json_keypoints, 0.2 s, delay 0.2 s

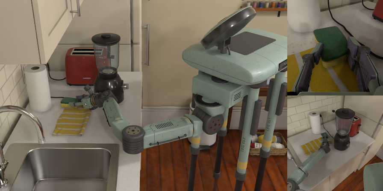R 467 -679 32, 18 -92 -36, -98 -20 0, 50. Camera 1412 792 1017, -62 -62 -48, -71 70 0
{"arm": {"points": [444.6, -568.9, 75.6, 500.7, -671.9, 32.5, 432.4, -685.5, 32.4]}}

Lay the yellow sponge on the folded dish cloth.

{"arm": {"points": [445.5, -568.0, 86.7, 502.4, -669.5, 41.8, 435.5, -684.0, 42.1]}}
